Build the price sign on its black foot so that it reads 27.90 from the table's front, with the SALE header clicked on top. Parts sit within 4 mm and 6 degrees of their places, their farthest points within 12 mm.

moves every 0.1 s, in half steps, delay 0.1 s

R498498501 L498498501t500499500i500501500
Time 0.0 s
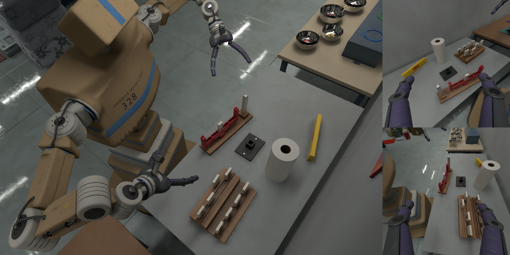C557 R466685333539565565581509443126t500426646i500574647e387657283 L519687439529554421405507470126t500575646i500426647e482662544

L500504500503496501500t500488500i500512500
L504516499504492502500i500512500
L509530499508486504500t500489500i500511500
L513544498513480508500t500493500i500511500
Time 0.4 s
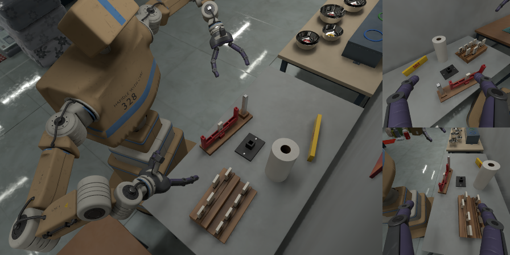C557 R466685333539565565581509443126t500426646i500574647e387657283 L520690438531556424406507466110t500564646i500437647e483662543

L515550497515476511500t500494500i500511500
L518556497515474511500t500495500i500511500
L519560499516474513500t500494500i500511500
L519560496515472514500t500493500i500511500
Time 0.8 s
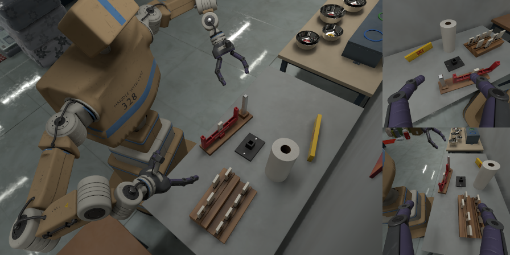C557 R466685333539565565581509443126t500426646i500574647e387657283 L524702438539567436413504451090t500556646i500449647e491666535

L518556495514474513500t500492500i500511500e541504443
L517552496514476513500t500492500i500511500e536494453
L512540496510480510500t500492500i500512500e527492462
L508528497507486507500t500492500i500512500e520496469
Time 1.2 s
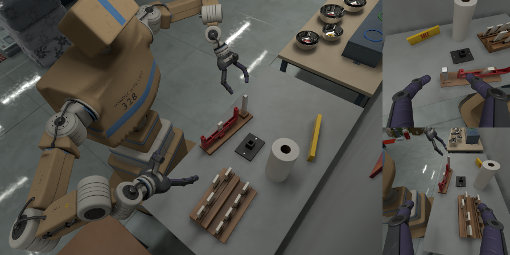C557 R466685333539565565581509443126t500426646i500574647e387657283 L528714437541576451423501436068t500547646i500462647e499668525

L504514499505492504500t500493500i500511500
L500504500501496502500t500489500i500506500
Lt500488500i500504500
L498496501t500488500
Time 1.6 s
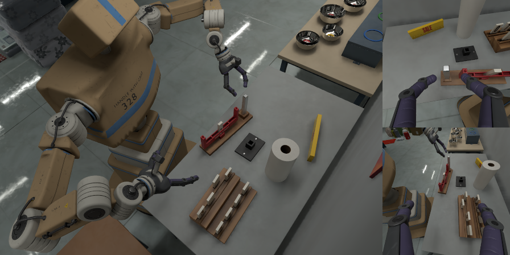C557 R466685333539565565581509443126t500426646i500574647e387657283 L529718437542579455426500432046t500536647i500473647e502667520

Lt500492498i500515496
L500500500t500498499i500502499
L504512495t500499500i500498500e502502499
L510526490e502504496
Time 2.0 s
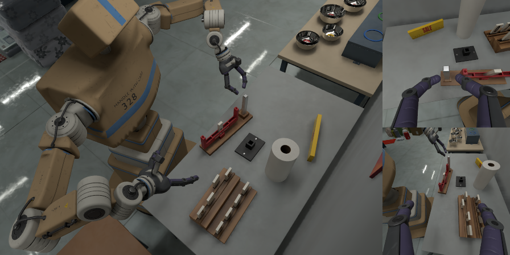C557 R466685333539565565581509443126t500426646i500574647e387658283 L529718436542579455426500432030t500527645i500480645e502668520

L513534486e503512493
L513538486t500495500i500504500
L511534488t500495500
L509530489t500495500
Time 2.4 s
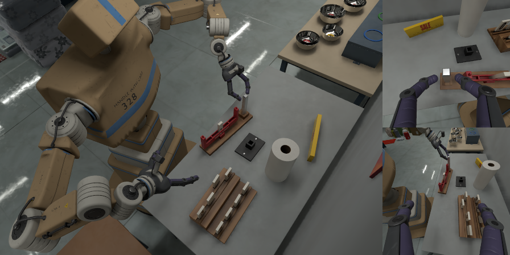C557 R466685333539565565581509443126t500426646i500574647e387657283 L533726433542579455426500432031t500524646i500477646e502670519

L507522493t500495500i500504500
L504514495t500495500i500504500
L499506498t500495500i500504500
Lt500495500i500504500
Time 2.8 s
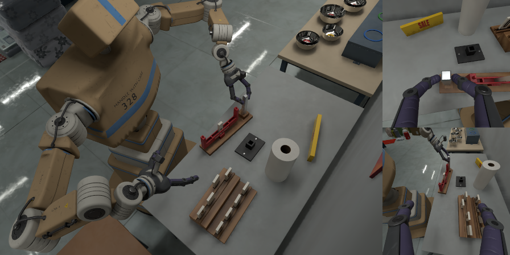C557 R466685333539565565581509443126t500426646i500574647e387657283 L534731431542579455426500432019t500518646i500482646e502673517

Lt500495500i500504500
Lt500495500i500504500
Lt500488495i500517493
Lt500477487i500534480
L498496501t500469479i500546467
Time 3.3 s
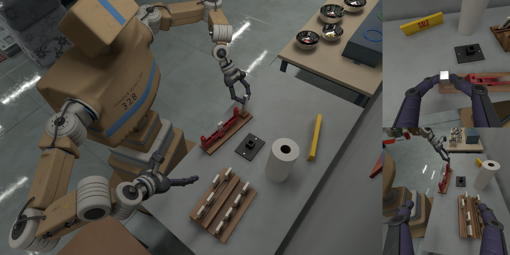C557 R466685333539565565581509443126t500426646i500574647e387657283 L534731431542579455426500432012t500513646i500484647e502674517

L498494501i500544468
Lt500470481i500545468
hold
hold
L498480501
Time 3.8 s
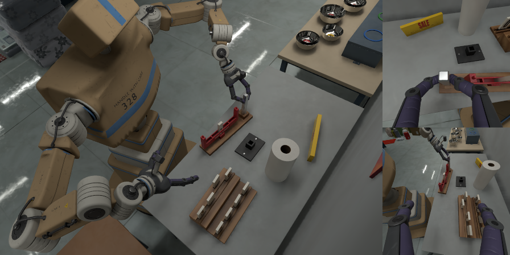C557 R466685333539565565581509443126t500426646i500574647e387657283 L534731431542579455426500432010t500511645i500485646e502674517

L498462501
L497452499
L498448494
L500454468500496500500e524462457
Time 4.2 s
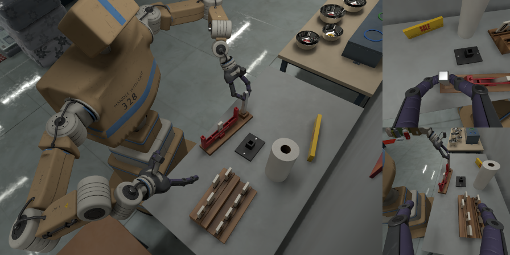C557 R466685333539565565581509443126t500426646i500574647e387657283 L534725431542578455426500432010t500511645i500485646e503670517

L501466438500494500500e532452424
L504476414502492499500e535444400
L504484404502490499500e528452386
L505488402502490499500e517472381
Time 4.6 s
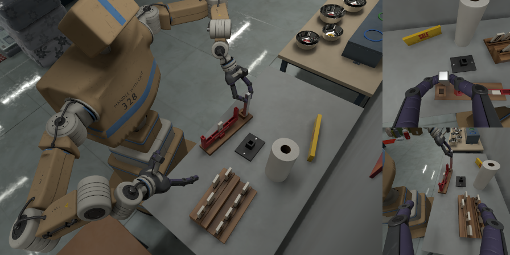C557 R466685333539565565581509443126t500426646i500574647e387658283 L535718420544579456429501430010t500511645i500485646e509661503

L503496403502492499500e504476383
L502502411502492499500e499478396
L503504423499492498500e489488410
L501512446499494498500e489508435
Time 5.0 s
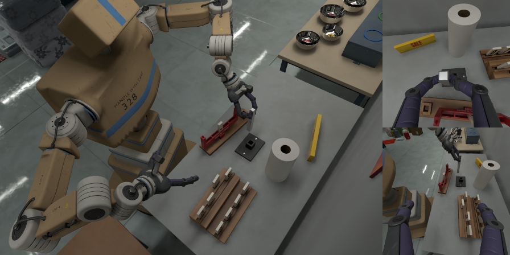C557 R466685333539565565581509443126t500426646i500574647e387657283 L536717398547579461434502425010t500511645i500485646e511654478

L500514466e490514458
L501508487
R498496504
Lt500471482i500546467
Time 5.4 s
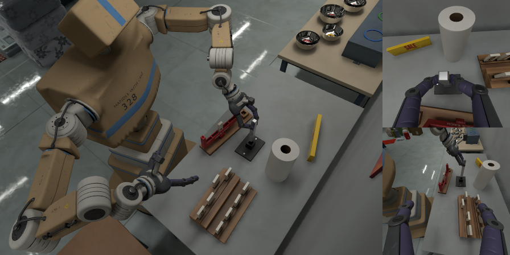C557 R466685333539565565581509443126t500426646i500574647e387657283 L536720389548579462436502423010t500511645i500485646e509655468

hold
L497500502
L497510502500498500500
L497518502502498499500
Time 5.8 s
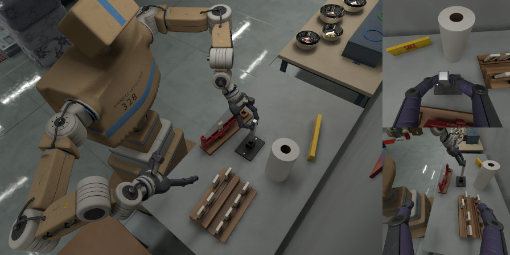C557 R466685333539565565581509443126t500426646i500574647e386657283 L536720390548579462436502423010t500511645i500485646e509655469

L498518501
L498516501
L498514504
L498514504
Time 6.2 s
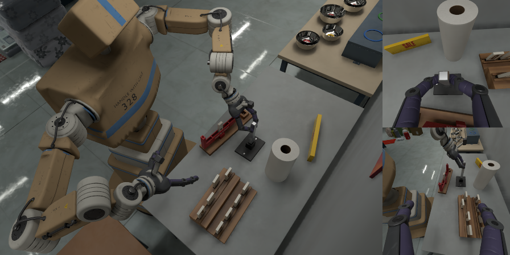C557 R466685333539565565581509443126t500426646i500574647e386657283 L536725389549579463437503423010t500511645i500485646e509658467

L498516501
L498520504
L498520504
hold
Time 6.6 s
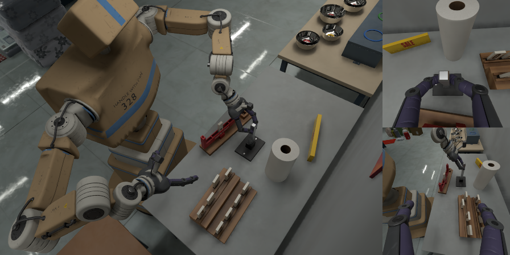C557 R466685333539565565581509443126t500426646i500574647e387657283 L536727389550578463437503423010t500511645i500485646e509659467

Lt500470481i500545469
hold
L497516507
L496524508
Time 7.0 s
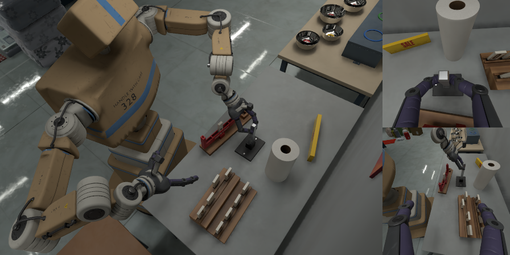C557 R466685333539565565581509443126t500426646i500574647e387657283 L536727389550578463437503423010t500511644i500485646e509660467

L496532508
L496538508
L497540507
L497542507
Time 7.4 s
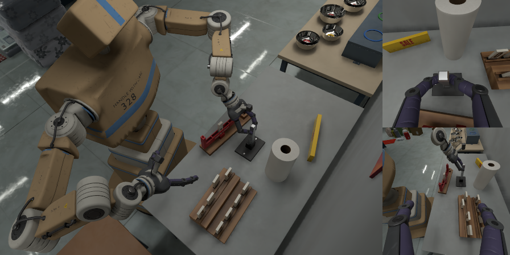C557 R466685333539565565581509443126t500426646i500574647e387657283 L536730389550578462437503423010t500511644i500484645e509661468

L496540505
L495542506
L495540506
L497532507
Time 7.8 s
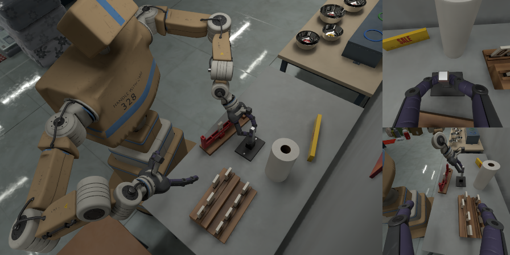C557 R466685333539565565581509443126t500426646i500574647e387658283 L536734389550578462437503422009t500511644i500484645e509664468

hold
hold
L499516506
L501506504t500477487i500537479
L499502503t500492496i500514495
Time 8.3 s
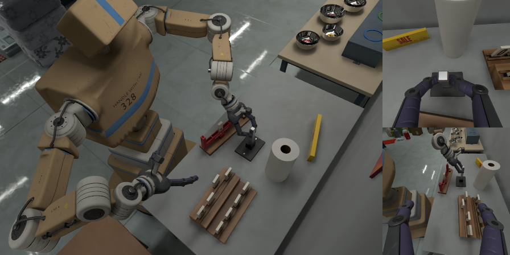C557 R466685333539565565581509443126t500426646i500574647e387658283 L536734389550578462437503423009t500511644i500484645e509664468

L498502504t500501500i500499500
L498502504t500502500i500497500
L498500504t500504500i500496500
L499496503t500512501i500491501
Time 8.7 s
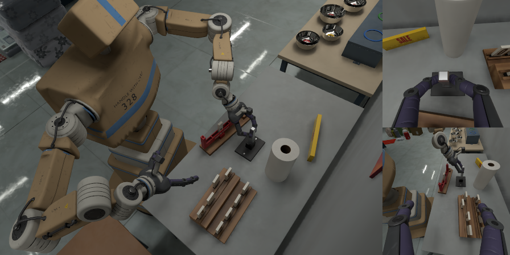C557 R466685333539565565581509443126t500426646i500574647e387658283 L536734389549579463437503423014t500513644i500482646e509664467

L498492504t500514501i500491501
L495482503t500509501i500495500
L495474503i500499500
L493468507
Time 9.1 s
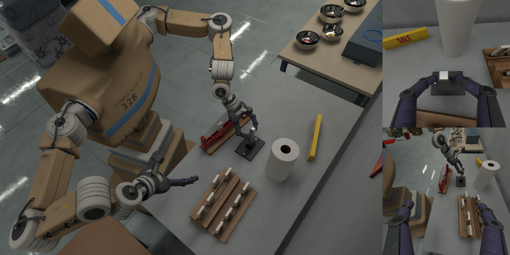C557 R466685333539565565581509443126t500426646i500574647e387657283 L536733390549579463437503423035t500526645i500474647e509663468

L490464510
L483460514
L478460518
L480464516
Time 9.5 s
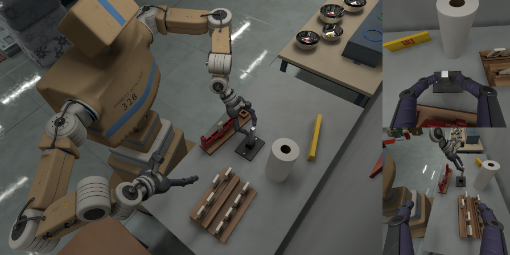C557 R466685333539565565581509443126t500426646i500574647e387657283 L534726391549579463437503423035t500526646i500475646e509658469

L485476513e498478501
L491486508e500480500
Le499492498
hold
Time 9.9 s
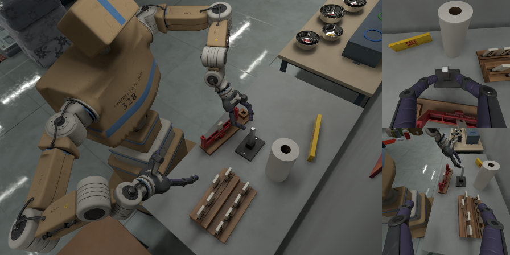C557 R466685333539565565581509443126t500426646i500574647e386657283 L531720394549579463437503423035t500526646i500475646e509653470

hold
hold
B496496496
B490489490
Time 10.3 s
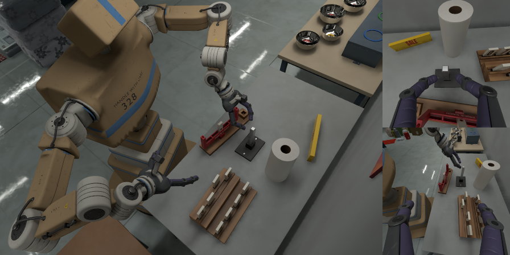C557 R466685333539565565581509443126t500426646i500574647e386657283 L531720393549579463437503423035t500526646i500475646e509653470

B483481484
B476474478
B470468472
L496496501 B465463467
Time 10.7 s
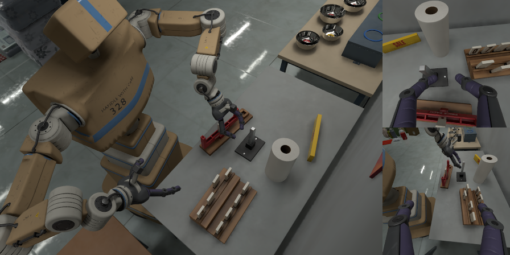C557 R450685325543565563578509438126t500426646i500574647e370657279 L518720382547579460432503426035t500526646i500475646e502653461

B461459463
B459457462
B458456461
B458457462
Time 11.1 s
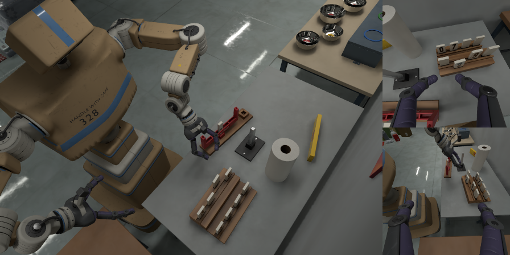C557 R416685310549565558571509430126t500426646i500574647e334657274 L490720360542579455425503434035t500526646i500475646e484653441

B462461465
B466464468
B471468472
B476474477
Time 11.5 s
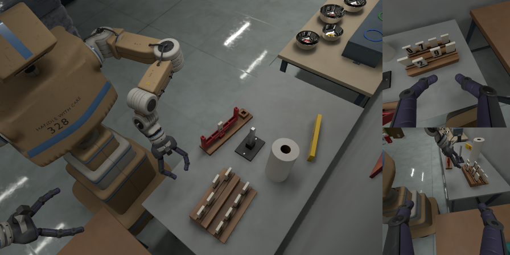C557 R384685301555565553563509423126t500426646i500574647e297657273 L462720342538579451418503442035t500526646i500475646e463653423

B483482484
B491490491
hold
hold
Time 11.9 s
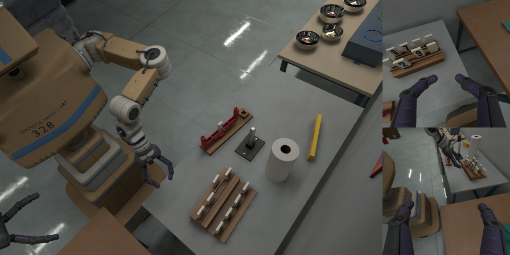C557 R370685298557565550560509421126t500426646i500574647e280657274 L450720336536579450416503446035t500526646i500475646e453653416

hold
hold
L502496510500494500500t500497500i500503500
L513496523500484500500t500493498i500511497e501490497
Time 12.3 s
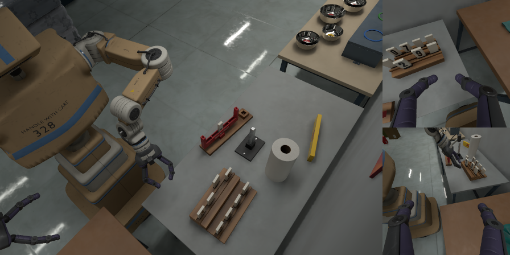C557 R370685298557565550560509421126t500426646i500574647e279657274 L450720336536579450416503445035t500526646i500475646e453653415

L523496533500476500500t500497500i500503500e497476495
L526498541500470500500t500491498i500514496e491466494
L530498547500466500500t500502501i500496501e491466494
L533496548500464500500t500502501i500496501e488462494
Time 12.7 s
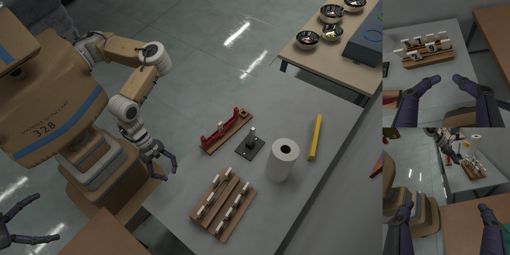C557 R370685298557565550560509421126t500426646i500574647e279657274 L456720343544579457428503431018t500519644i500484644e452649415

L534496549500462500500e484456491
L534498549500462500500e483462490
L534496549500462500500e482466488
L533498548500464500500e480466489
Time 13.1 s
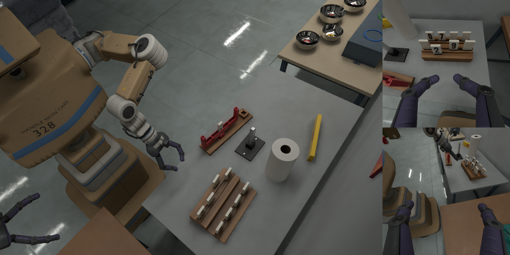C557 R370685298557565550560509421126t500426646i500574647e279657274 L464720354554579471450502413027t500522646i500478646e450640414

L533498548500464500500e479468488
L533498548500462500500e479472488
L535498547500462500500e483478490
L535498547500462500500
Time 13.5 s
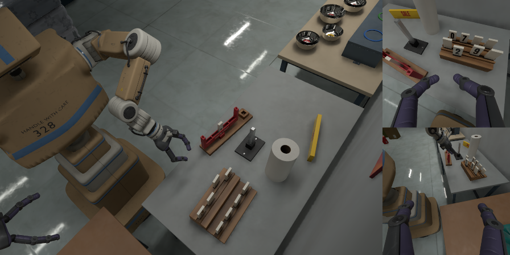C557 R370685298557565550560509421126t500426646i500574647e279657274 L471720364560579486475502403027t500522646i500478646e446633412

L536498548500464500500
L534502549500464500500e497500495
L533502548500464500500e493496493
L535498547499464498500
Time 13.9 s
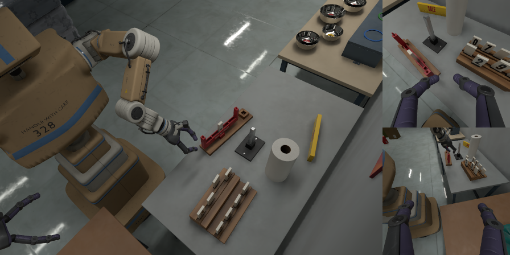C557 R371685298557565550560509421126t500426646i500574647e279657274 L479721374561579503502501400027t500522646i500478646e445632412

L536500548499462498500
L536502548500462500500
L535504547500464500500
L535504547499464498500
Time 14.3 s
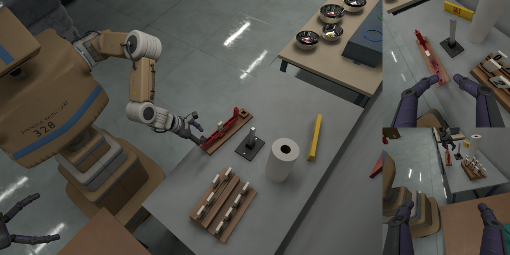C557 R371685298557565550560509421126t500426646i500574647e279657274 L487721384558579519530501405027t500522646i500478646e446633412

L536506548500464500500e502516492
L536508545500464500500e498518487
L534508542499466498500e501524487
L529512538499470498500
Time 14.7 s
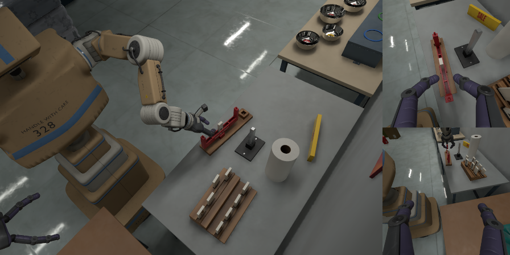C557 R370685298557565550560509421126t500426646i500574647e279657274 L495723394551579534554501416027t500522646i500478646e447637412

L523512530499476498500
L514510520500484500500
L506504508500492500500
L501500504
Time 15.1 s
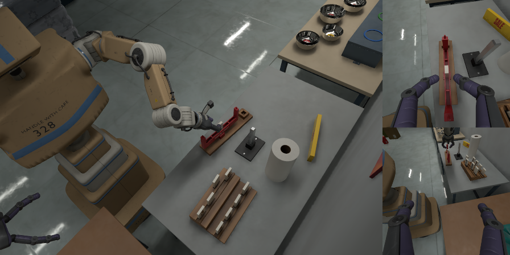C557 R371685298557565550560509421126t500426646i500574647e279657274 L499726399546579541567500426027t500522646i500478646e448642410

hold
hold
L506512508
L512526514
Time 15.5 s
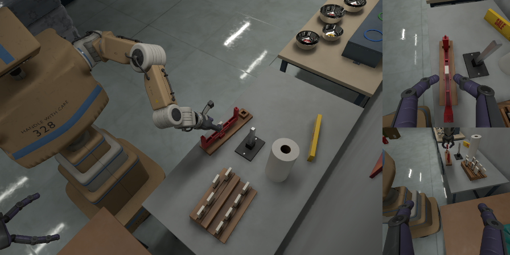C557 R370685298557565550560509421126t500426646i500574647e279657274 L499726399546579542567500426027t500522646i500478646e448642410

L516534516
L516534516t500496500i500504500
L513530515
L510526515t500496500
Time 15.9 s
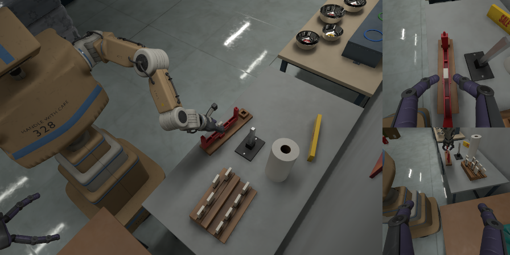C557 R371685298557565550560509421126t500426646i500574647e279657274 L503734402545579542567501426024t500521646i500480646e449647410

L509520513t500496500i500504500
L507512510t500496500i500504500
L502506506t500496500
Lt500496500i500504500
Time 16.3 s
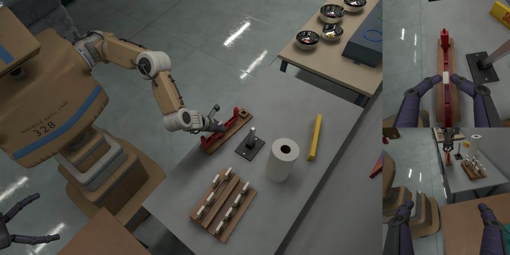C557 R371685298557565550560509421126t500426646i500574647e279657274 L505738404546579542567500426015t500515646i500484646e450651411

Lt500496500i500504500
Lt500496500i500504500
L499496503t500498500i500504500
L499486503t500494497i500509496
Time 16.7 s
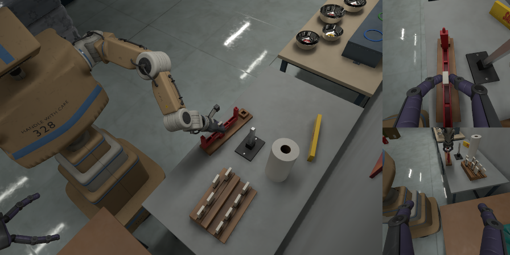C557 R370685298557565550560509421126t500426646i500574647e279657274 L505738404546579542567500426008t500512646i500487647e450651411

L499472503t500482490i500527485
L498462504t500471482i500541471
L498458504t500469480i500543468
L498464504
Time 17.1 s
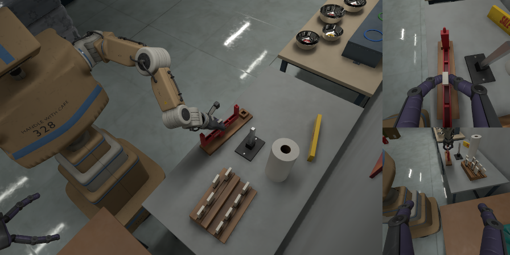C557 R371685298557565551560509421126t500426646i500574647e279657274 L505733404546579541567500426004t500510645i500489645e450648412

L499472503
L499482503
hold
hold
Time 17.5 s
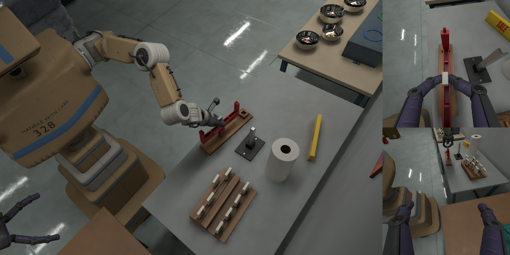C557 R370685298557565550560509421126t500426646i500574647e279657274 L505728403546579542567500426004t500509645i500489645e450644413

hold
hold
hold
L498500504
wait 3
B500501500
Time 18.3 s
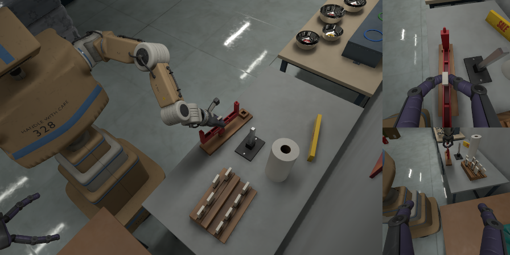C557 R371685298557565550560509421126t500426646i500574647e279657274 L505728403546579542567500426004t500509645i500489645e450644413

B502506499
B505514499
B509522498
B511528498
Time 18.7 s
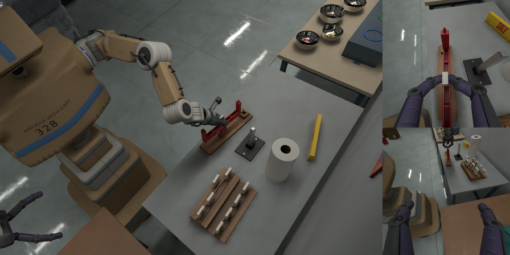C557 R374685300557565550560509421126t500426646i500574647e281657276 L508728405546579542567500426004t500509645i500489645e453644415

B513534497
B516541497
B519546496
B521552496
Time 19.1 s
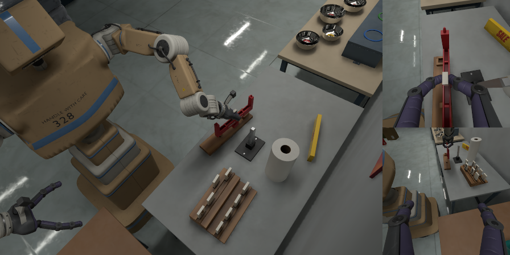C557 R388685308558565550559509420126t500426646i500574647e294657284 L523728412546579541566500425004t500509645i500489645e467644421

B522557496
B523559496
B525563495
B525564495
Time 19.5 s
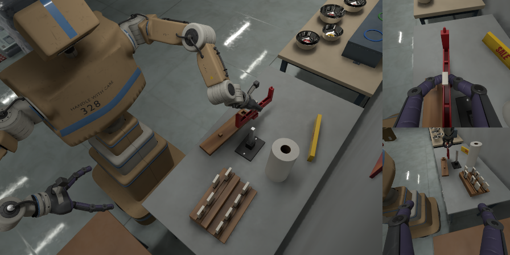C557 R410685320558565549558509419126t500426646i500574647e315657297 L547728422547579540565500424004t500509645i500489645e490644432

B526567495
B526567495
B527568494
B526565495
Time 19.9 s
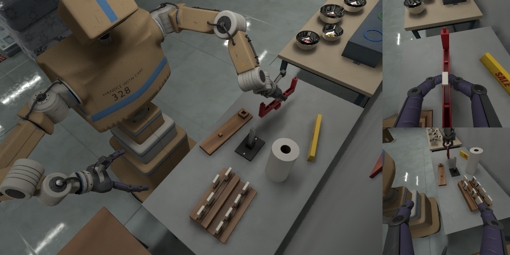C557 R436685334559565548557509418126t500426646i500574647e340657312 L574728434547579540564500423004t500509645i500489645e517644444

B525564495
B524561495
B523558495
B521554496
